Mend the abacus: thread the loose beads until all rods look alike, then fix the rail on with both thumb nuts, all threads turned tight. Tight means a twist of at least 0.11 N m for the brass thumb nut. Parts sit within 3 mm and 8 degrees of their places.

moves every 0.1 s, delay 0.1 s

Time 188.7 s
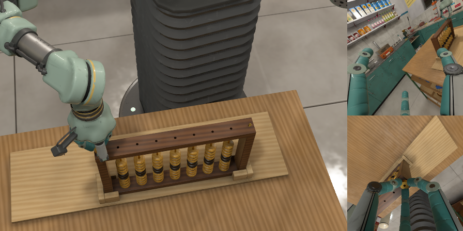C558 R466744375500600500464500593013t500484645i513506645m488507645e417689426 L633723439451507413413504549142t500582647i571459647m429459647e635774525

R500497501500517500500
R500497501499514500500i482493490m512486490
R500497501499511500500
R500497502500507500500
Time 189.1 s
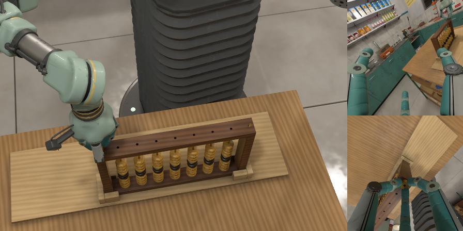C558 R467744375500600500481500598013t500484645i514505645m489507645e417689426 L633723439451507413413504549142t500582647i571459647m429459647e635774525

R500497502500504500500i482494490m511485490
hold
Rt501514493m512489491
Rt501513493i481492489m513494493
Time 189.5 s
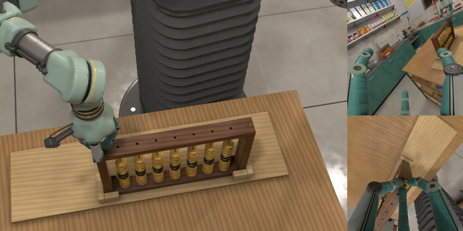C558 R467744375500600500486500599013t500485645i514506646m487501644e417690426 L633723439451507413413504549142t500582647i571459647m429459647e635774525

Rt501513493m514495493
R499497501500503500500t501515492i478490487m517494491
R499497501500507500500i477490486m518494490
R500497501500511500500t501515491i477489485
R500497501500513500500t501515492
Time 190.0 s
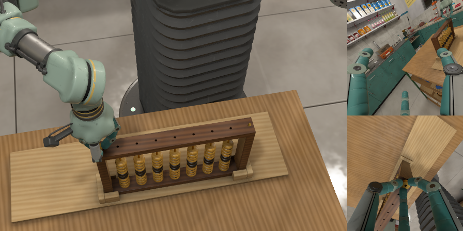C558 R467744375500600500490500599012t500486645i514507646m487503644e417690426 L633723440451507413413504549142t500582647i571459647m429459647e635774525

R500497501500515500500
R499497502500517500500
R499497502500518500500
R499498502500518500500
